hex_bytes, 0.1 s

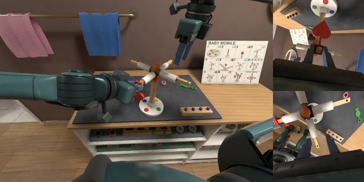R 160 159 358, -6 100 5, 68 1 73, 42. L 0 236 297, 56 49 66, -76 0 65, 24. Base. Head -17 41. Camera 1319, 0 66 75, 100 0 0

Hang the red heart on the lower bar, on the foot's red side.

8008008008008008009D67DE80A83D800800800FFF800800800800800
